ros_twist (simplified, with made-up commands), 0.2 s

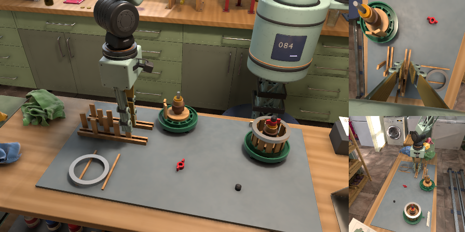R 686 -549 91, 0 0 -100, 100 -4 0, 22. Camera 1368 -293 687, -77 -12 -62, -17 99 1

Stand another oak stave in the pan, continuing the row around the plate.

twist: {linear: {x: -0.001, y: -0.001, z: -0.003}, angular: {x: 0.00, y: 0.00, z: 0.00}}
gripper: {position: 0.022}
